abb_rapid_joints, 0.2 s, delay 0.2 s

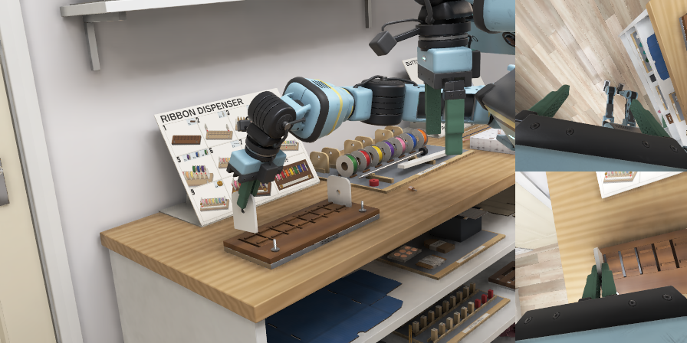R joints 131 0 -91 47 -110 91 91, 715 -74 119, 35 -25 -90, -70 -71 -7, 5. L joints 18 132 48 107 137 -98 45, 393 284 319, 0 0 -100, 0 -100 0, 110. Torso joints 302. Base. Camera 581 1113 523, 8 -96 -28, -99 -6 -8
T_ROB_R: MoveAbsJ [131.1,0.3,-90.5,46.8,-109.7,91.1,90.9], vmax, fine, tool0;
T_ROB_R: g_MoveTo 5.0;
T_ROB_L: MoveAbsJ [18.1,132.5,48.0,107.4,137.0,-97.9,45.0], vmax, fine, tool0;
T_ROB_L: g_MoveTo 110.0;
Set_torso [302.5];
Set_base [0.0,0.0,0.0];

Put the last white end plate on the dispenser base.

T_ROB_R: MoveAbsJ [130.1,0.7,-90.9,47.9,-110.0,90.5,91.7], vmax, fine, tool0;
T_ROB_R: g_MoveTo 0.1;
